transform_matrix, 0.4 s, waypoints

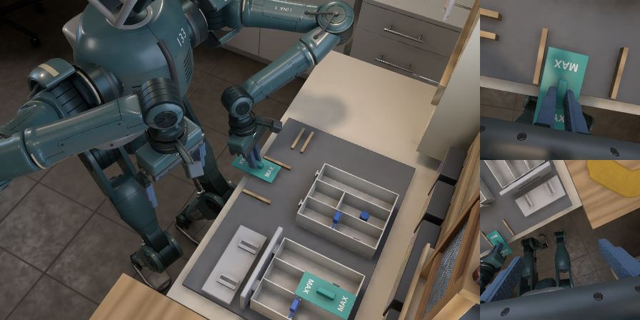R 379 -198 343, 0 1 -100, 0 -100 -1, 110. L 317 104 38, 26 6 -96, 23 -97 0, 13. Base. Camera 810 -496 1108, -40 43 -81, 73 68 0
right matrix: 1.000 0.000 -0.003 0.379 0.000 -1.000 0.008 -0.198 -0.003 -0.008 -1.000 0.343; gripper: 0.110
left matrix: 0.939 0.227 0.260 0.317 0.220 -0.974 0.057 0.104 0.266 0.003 -0.964 0.038; gripper: 0.013
base: 0.000 0.000 0.000

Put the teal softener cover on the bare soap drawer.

right matrix: 1.000 0.000 0.000 0.379 0.000 -1.000 0.001 -0.198 0.000 -0.001 -1.000 0.344
left matrix: 0.939 0.219 0.266 0.324 0.210 -0.976 0.062 0.104 0.273 -0.002 -0.962 0.058; gripper: 0.000
